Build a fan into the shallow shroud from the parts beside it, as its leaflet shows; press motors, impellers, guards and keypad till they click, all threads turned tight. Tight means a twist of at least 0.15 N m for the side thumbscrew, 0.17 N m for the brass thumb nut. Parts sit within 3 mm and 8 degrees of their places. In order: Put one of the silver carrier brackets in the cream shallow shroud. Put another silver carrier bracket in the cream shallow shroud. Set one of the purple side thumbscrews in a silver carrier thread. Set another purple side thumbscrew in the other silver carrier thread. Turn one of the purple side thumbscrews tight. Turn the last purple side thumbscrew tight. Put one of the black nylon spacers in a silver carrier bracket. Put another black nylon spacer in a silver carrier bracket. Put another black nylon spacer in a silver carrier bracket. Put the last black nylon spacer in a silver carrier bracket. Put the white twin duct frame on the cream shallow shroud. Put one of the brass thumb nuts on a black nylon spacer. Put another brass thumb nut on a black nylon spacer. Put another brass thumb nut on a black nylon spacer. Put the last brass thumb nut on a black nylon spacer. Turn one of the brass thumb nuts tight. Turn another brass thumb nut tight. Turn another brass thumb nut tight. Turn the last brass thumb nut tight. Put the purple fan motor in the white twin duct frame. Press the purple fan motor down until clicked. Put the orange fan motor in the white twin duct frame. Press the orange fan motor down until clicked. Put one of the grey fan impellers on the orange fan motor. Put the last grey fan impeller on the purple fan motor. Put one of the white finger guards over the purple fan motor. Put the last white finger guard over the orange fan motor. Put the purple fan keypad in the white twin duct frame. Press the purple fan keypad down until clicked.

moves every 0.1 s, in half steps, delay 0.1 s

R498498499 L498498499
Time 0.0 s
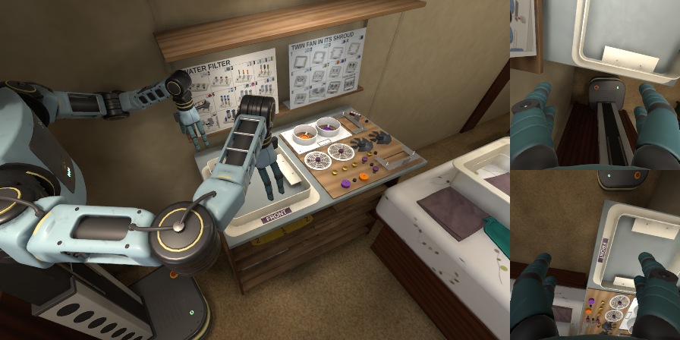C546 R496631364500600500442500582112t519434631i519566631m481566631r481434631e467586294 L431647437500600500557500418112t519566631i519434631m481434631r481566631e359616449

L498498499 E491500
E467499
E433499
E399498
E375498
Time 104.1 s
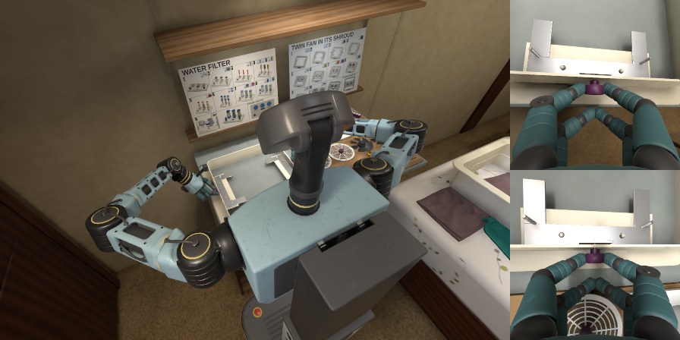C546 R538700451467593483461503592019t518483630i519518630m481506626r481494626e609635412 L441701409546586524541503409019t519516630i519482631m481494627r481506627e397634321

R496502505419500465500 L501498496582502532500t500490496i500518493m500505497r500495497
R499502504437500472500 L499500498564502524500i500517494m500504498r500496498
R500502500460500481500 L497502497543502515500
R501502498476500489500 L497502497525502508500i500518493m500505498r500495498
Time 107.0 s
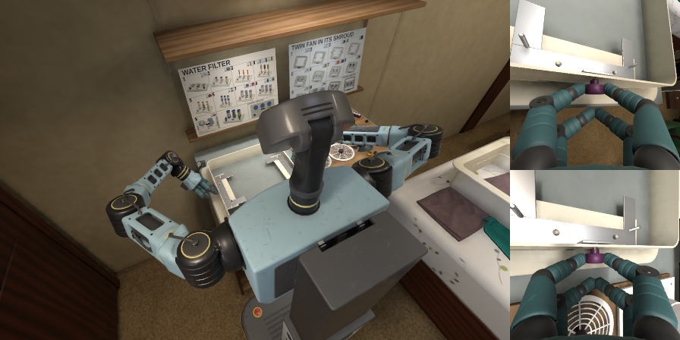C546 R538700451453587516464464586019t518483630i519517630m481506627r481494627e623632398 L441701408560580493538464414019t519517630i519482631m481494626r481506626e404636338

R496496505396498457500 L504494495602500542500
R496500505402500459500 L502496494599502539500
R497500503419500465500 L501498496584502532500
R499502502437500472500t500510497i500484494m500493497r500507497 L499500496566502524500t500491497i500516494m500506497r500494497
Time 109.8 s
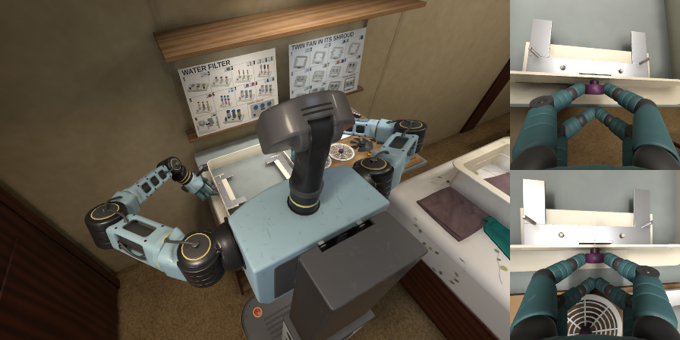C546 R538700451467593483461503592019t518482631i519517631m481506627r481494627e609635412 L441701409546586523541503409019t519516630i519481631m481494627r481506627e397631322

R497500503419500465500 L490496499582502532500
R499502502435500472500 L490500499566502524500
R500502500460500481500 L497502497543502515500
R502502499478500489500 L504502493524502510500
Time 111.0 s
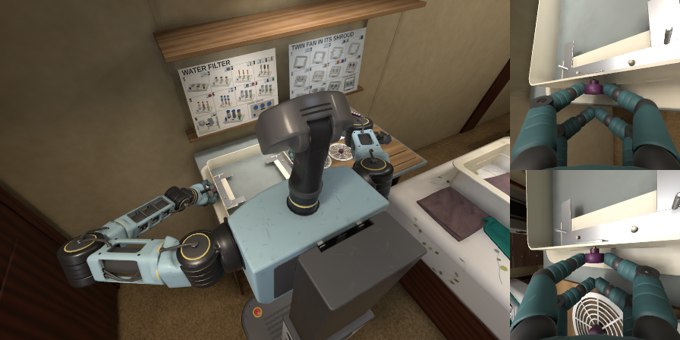C546 R538700451486577437467556576020t518482631i519518631m481506627r481494627e584640422 L440701410530570565533556424020t519517630i519481631m481494627r481506627e395633309

R499490491550502520500t500496500i500504500m500504500r500496500 L504488499450500480500t500504500i500496500m500496500r500504500
R499490489580502533500t500496500i500503500m500505500r500496500 L506490500420500469500t500503500i500496500m500495500r500504500
R500490487604500544500 L508492502396500458500i500498500
R502492486620500552500t500499500m500506501r500494501 L506496502380502448500m500493501r500506501
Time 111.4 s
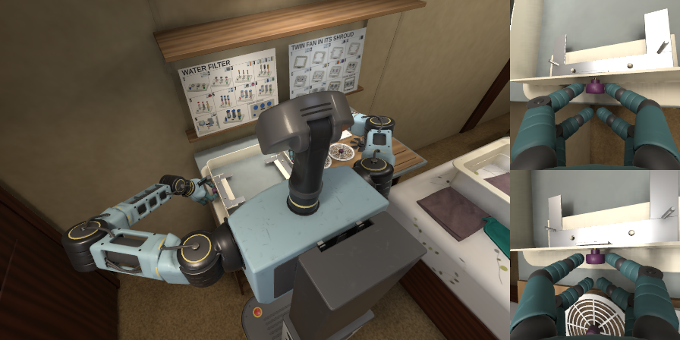C546 R537700451476590465463525589028t518478631i519522631m481510627r481490627e599637417 L440701409539583540539525411028t519521630i519477631m481490627r481511627e395630316

R504496489622500552500m500508503r500492503 L504496501379500446500m500491503r500508503
R503498490609498546500m500509503r500491503 L502498501394500451500t500501501m500491503r500509503
R502502492586498539500t501505500i500495500m500502503r500498503 L499502498416500461500t500497501i500505500m500499503r500501503
R502502494557496526500 L499506498443500474500m500501502
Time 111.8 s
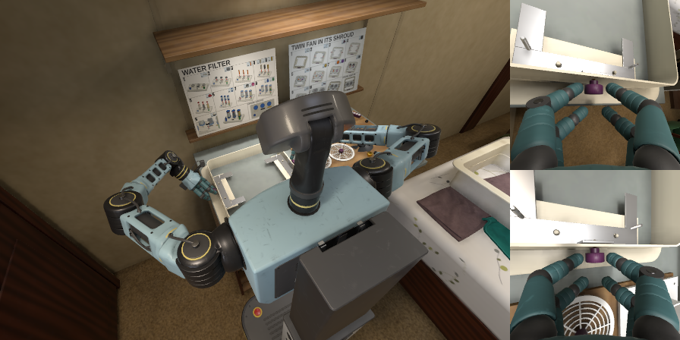C546 R537700451451583526466454582029t518477631i519522631m481518630r481482630e624632398 L440700409564575485535454418029t519522631i519477631m481482630r481519630e405634341

R501502496533496516500 L499506496467500486500t500495500i500505500
R501500496513498506500i500497499m500498499r500502499 L499504496487500496500t500498499i500504499m500502499r500498499
R499498496497500501500t500506497i500489496m500491496r500509496 L499500496501500503500t500495497i500510496m500508496r500492496
R497496495480500492500t500511495i500481492m500484493r500516493 L501498496520500510500t500490496i500518493m500515493r500485493
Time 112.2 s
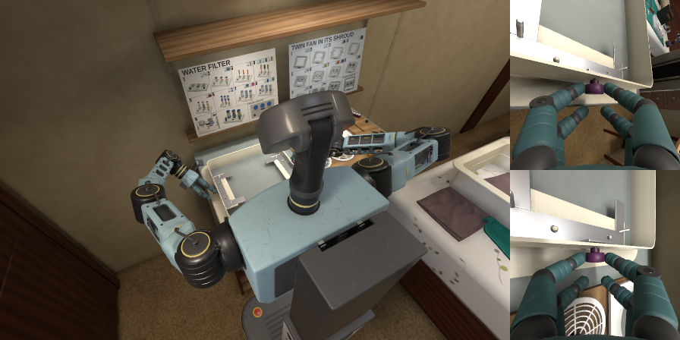C546 R537700451443572540470436571022t519481631i519519631m481516630r481484630e628631391 L440701408571565472530436429022t519518631i519480631m481484631r481515631e415640352

R497494497463500484500t500513495i500480492m500483493r500517493 L504496495536500518500t500488495i500520491m500517492r500483492e445460447
R497492497441500475500i500480492 L504494495559500526500i500519492m500512495r500489495
R494490498424500468500e440512578 L504492495578500532500t500487496i500521492m500509497r500491497
R494492500407500463500i500480492e411514600 L506492494593500539500t500488496
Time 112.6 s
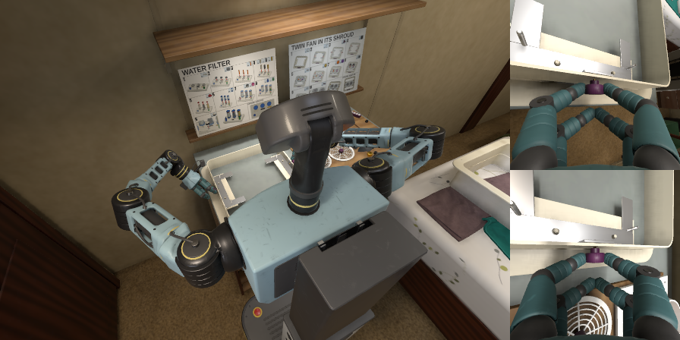C546 R537700451451584522465458584019t519483630i519518630m481506627r481494627e626632395 L441701409562577488536458417019t519516630i519482631m481494626r481506626e408635345

R495492503398500458500e379514613 L506490494602500542500i500521491m500509496r500491496
R497496503396500457500 L506492494604500543500
R498498506402500459500 L504496495599502539500
R499502504418500466500 L501498496585502530500
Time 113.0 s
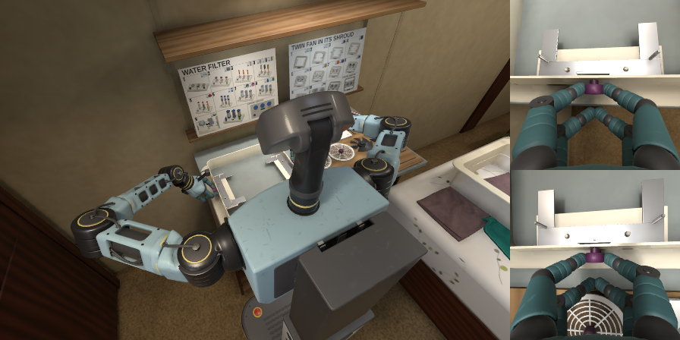C546 R538700451472591469462519590019t519483630i519518630m481506627r481494627e609634412 L440701409540584535540519410019t519516630i519481631m481494627r481506627e397629323

R499502502437500472500t500509497i500484494m500494497r500506497 L499500496566504523500t500492497i500517494m500507497r500494497
R500502500460500481500t500503499i500495498m500498499r500502499 L499500498544502514500t500497499i500506498m500502499r500498499
R501502498478500489500t500499500i500501500m500501500r500499500 L499500496525502508500t500501500i500499500m500499500r500501500
R501502498495500496500t500497500i500503500m500503500r500497500 L499498498508500502500t500503500i500497500m500497500r500503500
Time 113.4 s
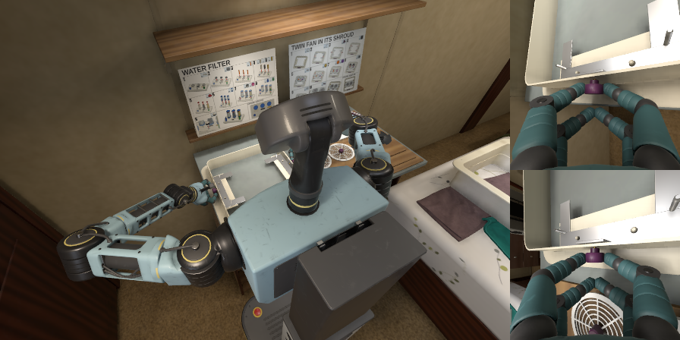C546 R537700451485577438467555577020t519482630i519519631m481506627r481494627e587639421 L440701410530571564533555423020t519517630i519481631m481493627r481506627e395630311

R501500496508500502500t500496500i500503500m500504500r500496500 L498496499494500498500t500504500i500495500m500495500r500505500
R501496496529500509500 L502492501472500489500
R500492494550500520500t500499500m500507501r500493501 L506490500450500480500t500502500i500499500
R501490490580500531500m500509503r500491503 L509492499418500466500
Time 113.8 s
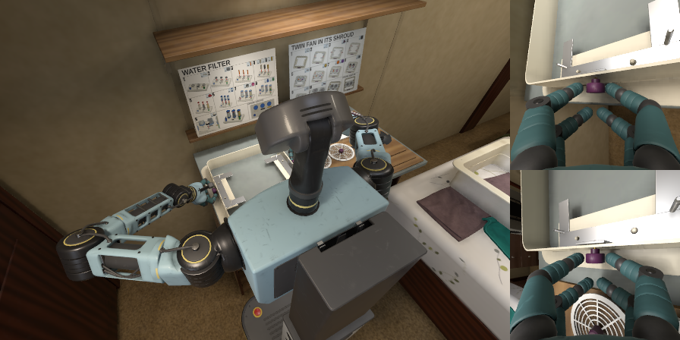C546 R537700450483581444466549580027t519478630i519522631m481510627r481490627e588639421 L439701410532574559535549420029t519521630i519476631m481489628r481511628e395630311

R502490488604500543500t500499500i500501500m500510503r500490503 L511494497396500457500m500496501r500504501
R502492486621500550500t500499501m500508503r500492503 L509496499380500448500m500493502r500507502
R502494488624500553500 L506498500379500446500t500501501m500492503r500509503
R503498490609498548500m500503501r500497501 L501500502394500451500m500493502r500508502
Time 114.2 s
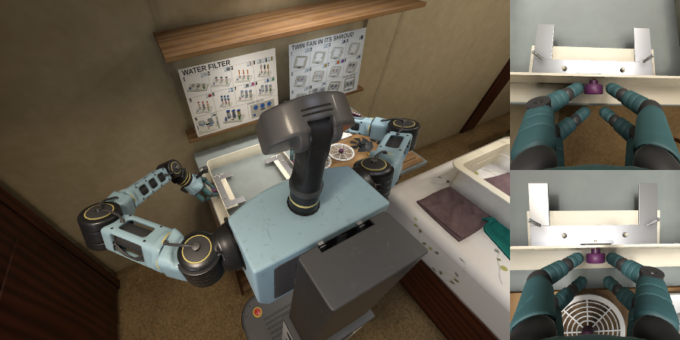C546 R537700451463593497462487591029t519477631i519523631m481520630r481480630e614634408 L440701409552585511540487409029t519522630i519477631m481484629r481515629e399628328

R502502494586498539500t500505500i500496500m500496500r500504500 L498502499414500461500t500497501i500505500m500501502r500499502
R501502496556496528500m500496500r500504500 L497504497443500474500t500495500r500498501
R501502496533496516500t500505500 L497504495466500487500t500495500i500505500r500497501
R501500496512498508500t499500500i500496500m500497500r500503500 L499504496487500496500t500499499i500503499m500501499r500499499
